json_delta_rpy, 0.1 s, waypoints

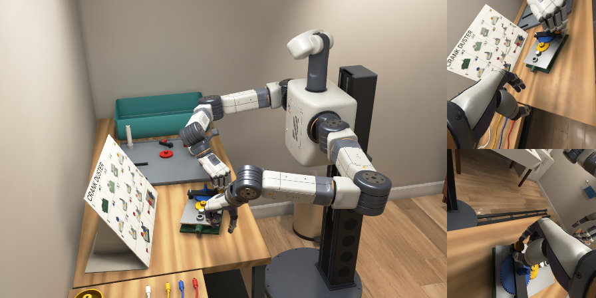R 445 139 85, 0 0 -100, -65 76 1, 15, tips 15 26 125, 15 68 126, 7 43 74, -10 40 66, -21 39 60. L 489 411 132, 0 0 -100, -64 77 0, 40, tips 15 -20 124, 23 -75 125, 6 -75 125, -10 -41 65, -22 -39 59. Base. Camera 677 1453 926, -16 -88 -45, -98 20 -2

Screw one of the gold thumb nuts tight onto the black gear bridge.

{"right": {"position": {"x": 0.6, "y": 0.2, "z": 0.2}, "rotation": {"roll": -0.2, "pitch": -0.1, "yaw": 7.2}, "grip": 0.00, "thumb": {"thumb_x": -0.1, "thumb_y": 4.2, "thumb_z": 0.0}, "index": {"index_x": 0.0, "index_y": -6.0, "index_z": 0.0}, "middle": {"middle_x": 0.0, "middle_y": 0.1, "middle_z": 0.2}, "ring": {"ring_x": 0.1, "ring_y": 0.0, "ring_z": -1.0}, "little": {"little_x": 0.4, "little_y": 0.5, "little_z": -0.3}}, "left": {"position": {"x": -0.2, "y": 0.2, "z": -0.1}, "rotation": {"roll": -0.3, "pitch": -0.2, "yaw": 0.5}, "thumb": {"thumb_x": 0.1, "thumb_y": 0.2, "thumb_z": 0.0}, "index": {"index_x": 0.0, "index_y": -0.1, "index_z": 0.0}, "middle": {"middle_x": 0.0, "middle_y": -0.1, "middle_z": 0.0}, "ring": {"ring_x": -0.1, "ring_y": 0.0, "ring_z": -0.2}, "little": {"little_x": 0.1, "little_y": -0.2, "little_z": -0.8}}, "base": {"forward": 0.0, "left": -0.1, "turn_left": 0.0}}
